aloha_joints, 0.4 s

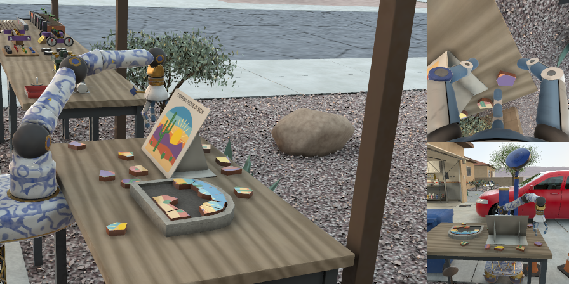R joints -60 57 -70 60 52 89 -21, 561 295 78, 4 0 -100, 89 46 3, 78, tips 0 -47 146, 40 24 146, -41 23 146. Torso joints 416. Base. Camera -161 -1830 709, 40 87 -30, 92 -40 6
[-1.052, 0.997, -1.225, 1.046, 0.906, 1.559, -0.373, 0.55, 0.000, -0.047, 0.146, 0.040, 0.024, 0.146, -0.041, 0.023, 0.146, 0.416, 0.000, 0.000, 0.000]

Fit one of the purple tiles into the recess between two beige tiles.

[-0.802, 1.091, -1.135, 0.696, 0.935, 1.643, -0.416, 0.55, 0.000, -0.047, 0.146, 0.040, 0.024, 0.146, -0.041, 0.024, 0.146, 0.416, 0.000, 0.000, 0.000]
